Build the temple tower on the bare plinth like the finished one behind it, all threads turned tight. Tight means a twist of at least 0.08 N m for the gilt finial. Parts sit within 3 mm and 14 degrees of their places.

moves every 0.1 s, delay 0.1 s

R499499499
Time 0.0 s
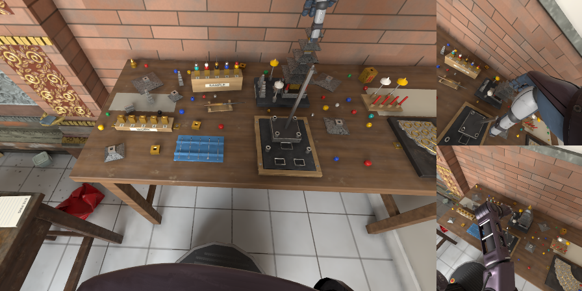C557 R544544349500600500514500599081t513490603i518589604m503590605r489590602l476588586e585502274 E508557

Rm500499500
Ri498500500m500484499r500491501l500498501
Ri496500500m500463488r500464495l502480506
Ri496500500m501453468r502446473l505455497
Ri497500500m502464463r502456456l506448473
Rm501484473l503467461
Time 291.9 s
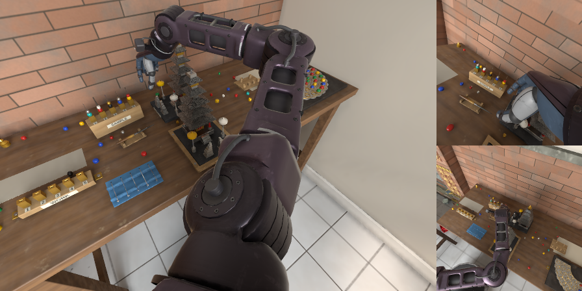C549 R443580382479596484433498574026t513513604i513566606m505537562r492534555l482533550e529544344 E425549

R487506499502502496500
R495502499501501498500
hold
hold
hold
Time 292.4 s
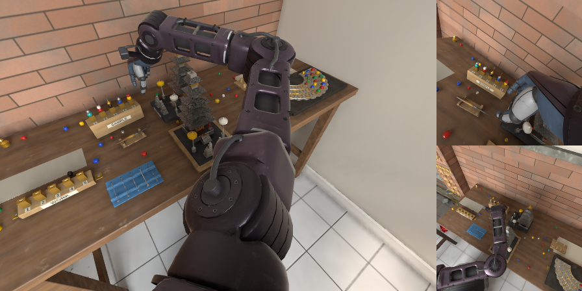C549 R440582382483597486434499575026t513513604i513566606m505537562r492534555l482533550e525547345 E425549

hold
hold
hold
R501499499
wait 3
B503498503
B511492513
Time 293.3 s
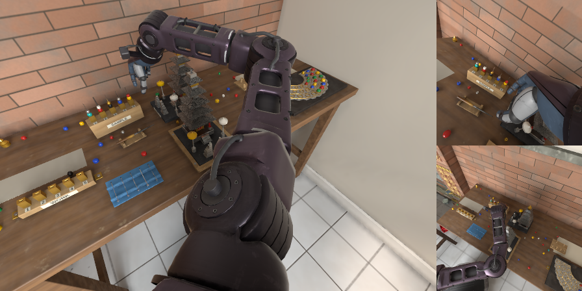C549 R440581382482597486434499575026t513513604i513566606m505537562r492534555l482533550e525546345 E425549

B523484527
R496503501500500499500 B535476541
B545470551
B551467558
B553466561
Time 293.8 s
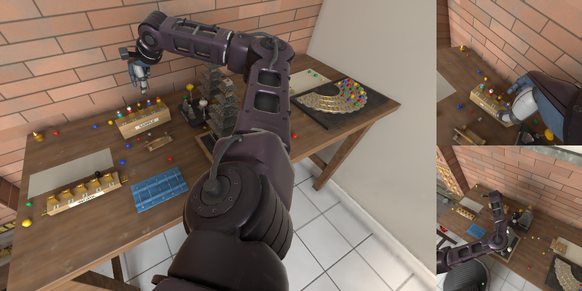C549 R440582382483598486434499575026t513513604i513566606m505537562r492534555l482533550e529547342 E425549

B552467560
B547469555
B540474547
R501498498 B530480535
B518488521
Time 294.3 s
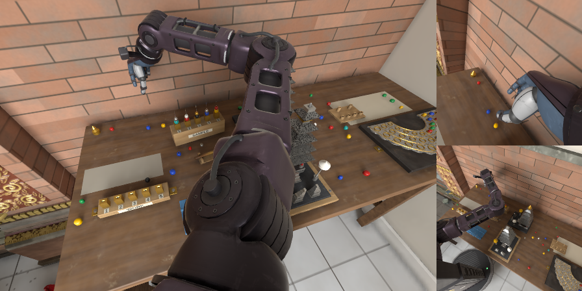C549 R440582381483598486434500575026t513513604i513566606m505537562r492534555l482533550e529546342 E425549

hold
hold
hold
hold
hold
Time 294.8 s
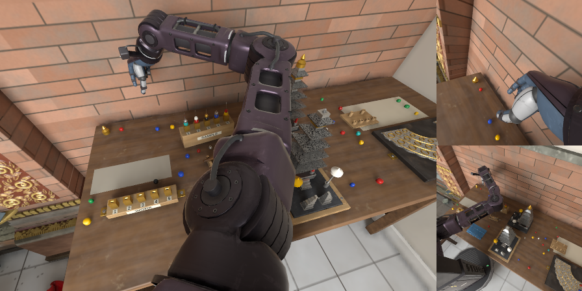C549 R440581382483598486434499575026t513513604i513566606m505537562r492534555l482533550e525547345 E425549

hold
hold
hold
Rt500499500
Rt500495501i501505501m500500507
Rt500487501i503514501m499505524
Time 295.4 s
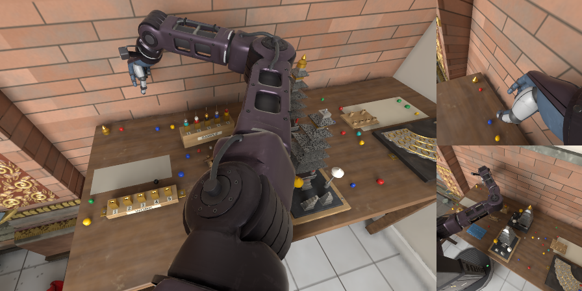C549 R440582382483598486434499575026t513513604i513566606m505537562r492534555l482533550e525547345 E425549

Rt500481500i505517500m499527539
Rt500482498i505516498m500548534
Rt500488498i505510498m501541520
Ri503506498m501527503
Rm501513499
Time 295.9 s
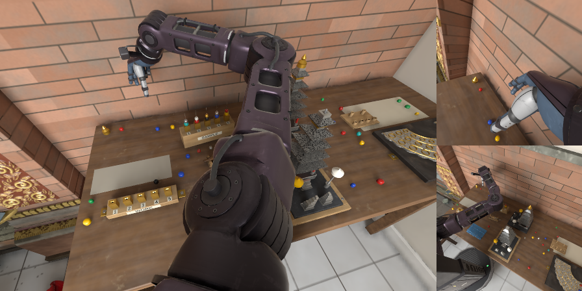C549 R440582382483598486434499575077t512492604i518587605m505577606r492534555l482533550e525547345 E425549

Rm500507499
hold
hold
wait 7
R494504499501499499500t500511501i500494500m500492500
R486509500501498498500t500516501i500489500m500487500
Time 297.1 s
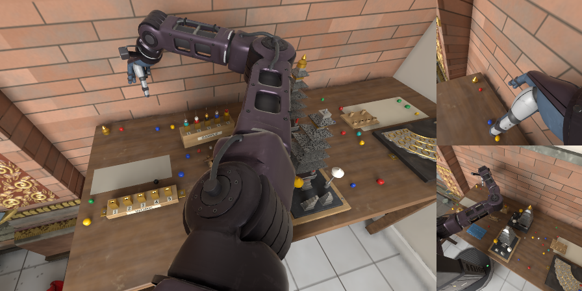C549 R440582382483598486434499575081t512490603i520587605m505589605r492534555l482533550e525547345 E425549

R474516500502497498500t500515501i500489500m500488500
R465522500502496497500t500512500i500490500m500488500
R458528499503496497500t500506500i500489500m500488500
R454530499504496496500t500506500i500495500m500493500
R453530499504496496500t500504500i500496500m500495500
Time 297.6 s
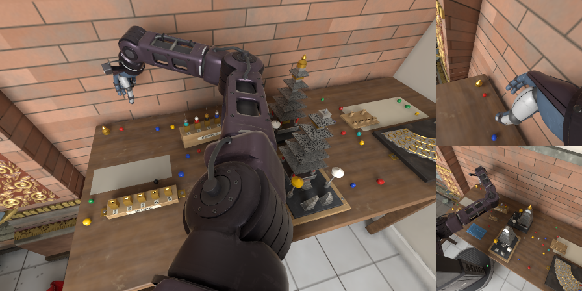C549 R425592383488599488430500571047t513509605i520569606m505569605r492534555l482533550e512554347 E425549

R453530497504496496500i500499500m500499500
R453530497505497496500t500507499i500496499m500497499r500500499l500500499
R454530496506497496500t500501500i500499500m500499500r500501500l501500500
R459529496507497496500t500505500i500496500m500496500r500500499l500500499
R467528496506497496500t500498500i500500501m500500501r500500501l500500501
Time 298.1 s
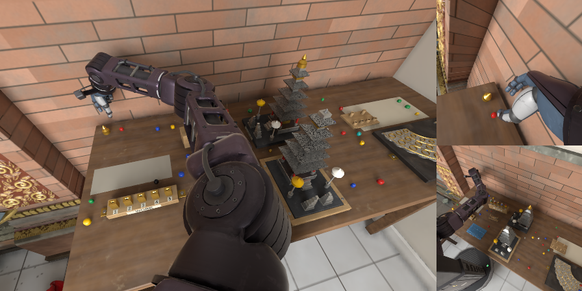C549 R401609382497600496425501566038t513515604i520566605m505565605r492534555l482533549e482567342 E425549

R480523498t500498500
R492518499503500499500i500501500
R499510500502500500500
hold
R500499499
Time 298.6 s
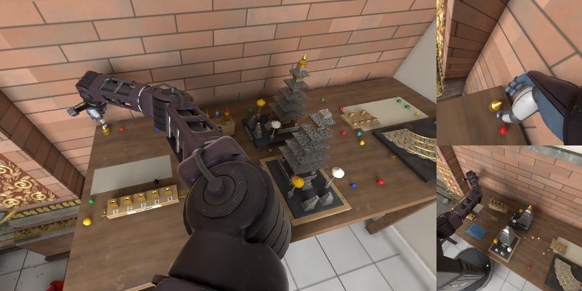C549 R395617382500600500424500565040t512513604i520565606m505566606r492534556l482533550e474570339 E425549

hold
hold
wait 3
R502498498
hold
hold
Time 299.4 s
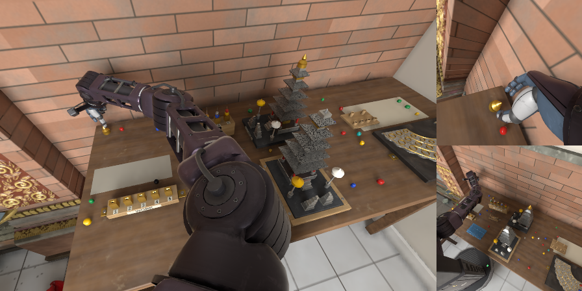C549 R395617382500600500424500565040t512513604i520565606m505566606r492534556l482533550e475570339 E425549

hold
R500506499
R500514500
R501520499
R501522499
R500518499
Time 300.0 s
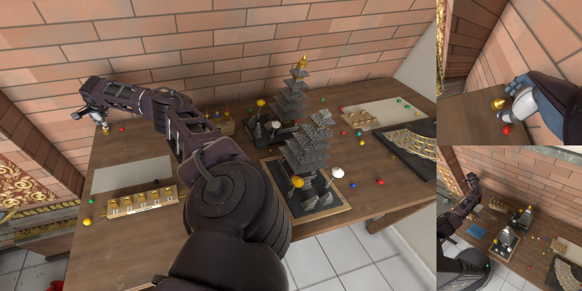C549 R395622382500600500424500565040t512513604i520565606m505566606r492534556l482533550e474572338 E425549

R500513499
R500506499
hold
hold
hold
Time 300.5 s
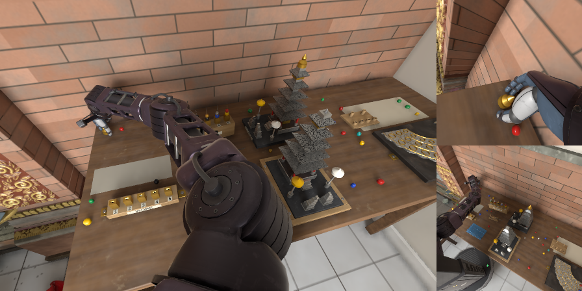C549 R395628382500600500424500565040t512513604i520565606m505566606r492534556l482533550e473575336 E425549

R501499499t500505500i500495500m500494500
hold
Rt500505500i500495500m500494500
Rt500504500i500494500m500494500
Rt500504500i500494500m500494500
Rt500504500i500494500m500494500
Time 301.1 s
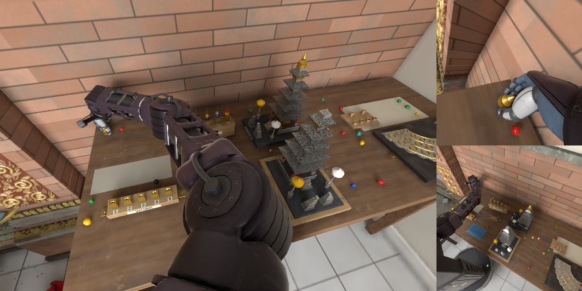C549 R395628382500600500424500565026t513519604i520558606m505557606r492534556l482533550e473575336 E425549

Rt500504500i500494500m500494500
Rt500499500i500496500m500494500
Rt500502499i500498499m500499499
Rt501508498i500497499m500498498r500500499l500500499
Rt501514497i499496499m500497498r500500497l501500498
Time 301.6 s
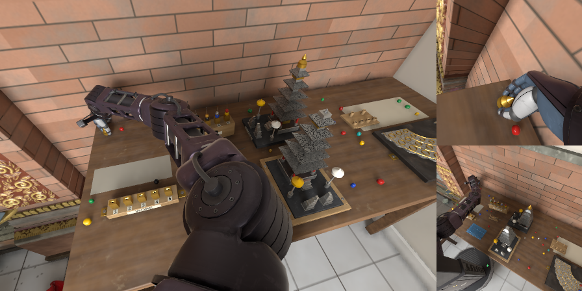C549 R395628382500600500424500565021t512520605i520553606m505552606r492534556l482533550e473575336 E425549

Rt501514497i499494498m500495498
R501495498i499493498m500494498l501500498
R501489498i499492498r500500498l501500498e503493504
R504480498r500500498
R509472497500499500500r500500498l500500498
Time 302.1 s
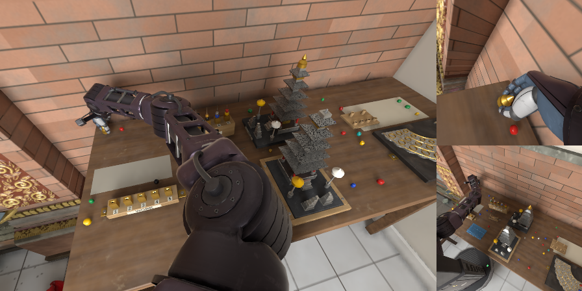C549 R395625382500600500424500565018t513522604i520553606m505552605r492534552l483533547e473574337 E425549

R519466495500498500500
R530462493499498500500t501513497r500500498l500500498
R538461491499498500500
R542461490499498500500
R543463489499498500500r500501498l500501499
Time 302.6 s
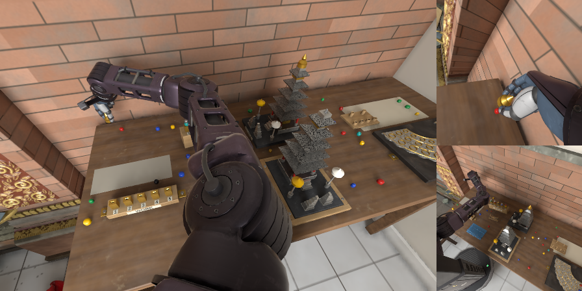C549 R408608379500600500422500563018t513522604i520553606m505552605r492533550l482533545e489567344 E425549

R543463488499498499500
R543463488499498499500
R542464487
R543464487499499500500
R543465486r499501499l500501499
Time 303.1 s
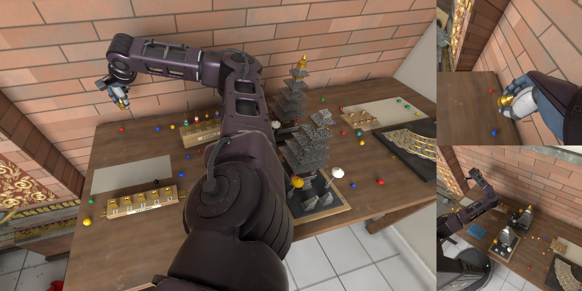C549 R429590374500600500421500561018t513522604i520553606m505552605r492534548l482534544e511555347 E425549

R544465486500499499500
R544465486500499499500e542478488
R542466486e541480485
R540468486e537483484
R533474488500499500500e530486485
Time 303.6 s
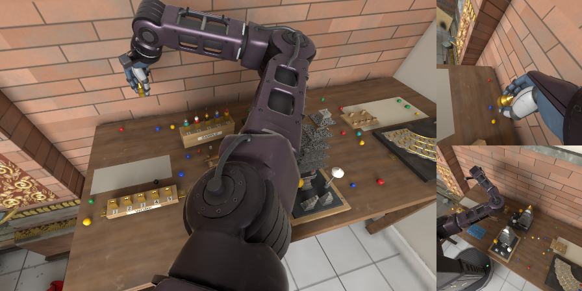C549 R450574367500600500420500560018t513522604i520553606m505552605r491535547l482535543e532543343 E425549

R524481491e523489487
R514489494e514491491
hold
R500498499
hold
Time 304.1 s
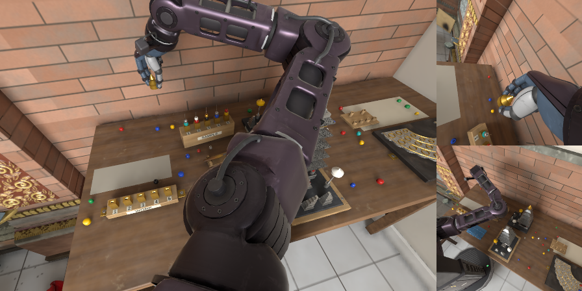C549 R459567364500600500420500559018t513522604i520553606m505552605r491535547l482535543e542537337 E425549

hold
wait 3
R498500499
hold
R498500499
hold
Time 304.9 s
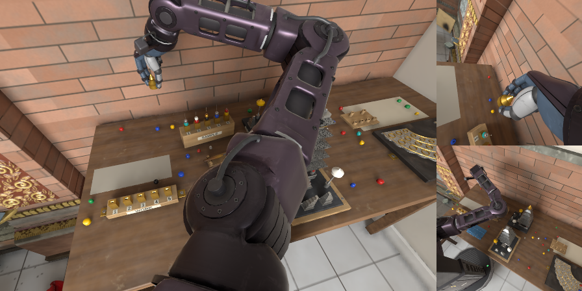C549 R459567364500600500420500559018t513522604i520553606m505552605r491535547l482535543e542538337 E425549

hold
hold
B496501496
B487503484
B473507466
B459511450
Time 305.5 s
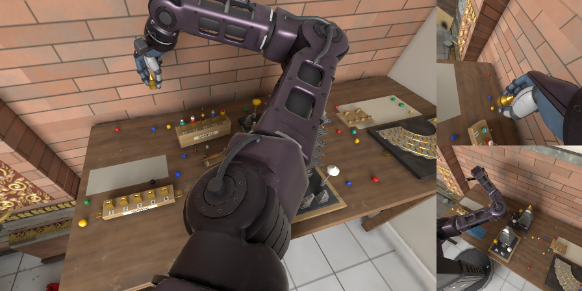C549 R459568364501600500420501559018t513522604i520553606m505552605r491535547l482535543e541537338 E425549

B449514438
B443515432
B444515431
B449514436
B457512446
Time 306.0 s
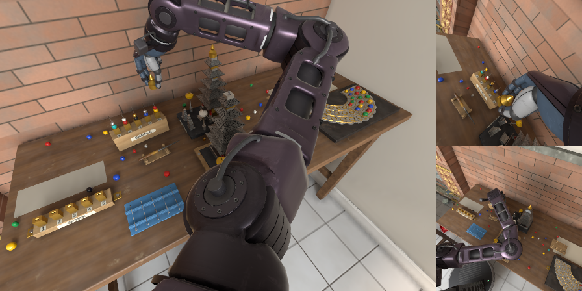C549 R458567364500600500420500559018t513522604i520553606m505552605r491535547l482535543e541538337 E425549

B469508461
Rt502513496i498492497m500495498r500501499 B483504480
hold
hold
hold
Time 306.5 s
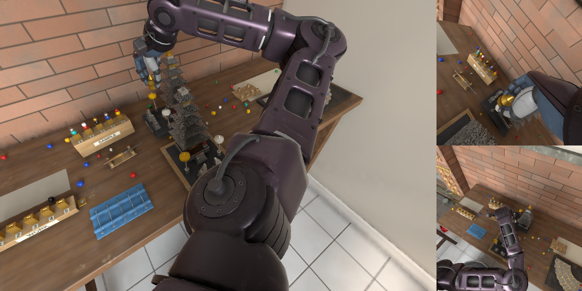C549 R458567364500600500420500559018t513522604i520553606m505552605r491536547l482535543e541538338 E425549

hold
hold
hold
hold
R499500499
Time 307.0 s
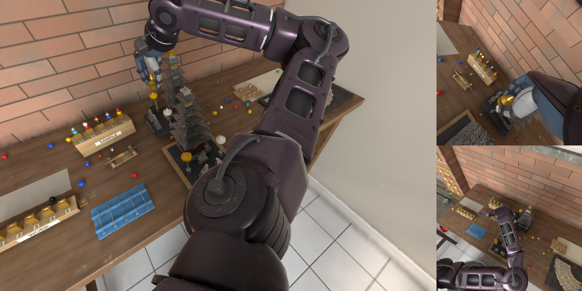C549 R458567364500600500420500559018t513522604i520553606m505552605r491536547l482535543e542538337 E425549

R503498498500497500500
R508494496500494500500
R519487494500489500500
R530481490500485500500
R538480488500482500500e531491476
